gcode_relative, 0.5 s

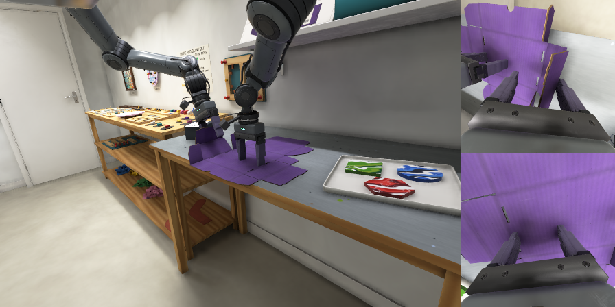R 410 -77 815, 0 0 -100, 1 100 0, 76. L 396 103 874, -1 -38 -93, 0 93 -38, 78. Base. Camera -108 -613 1083, 60 74 -31, 76 -65 -9

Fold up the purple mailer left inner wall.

T2 G91 G1 X-0.6 Y-12.1 Z8.5 A-3.6 B0.1 C0.2 S75.5
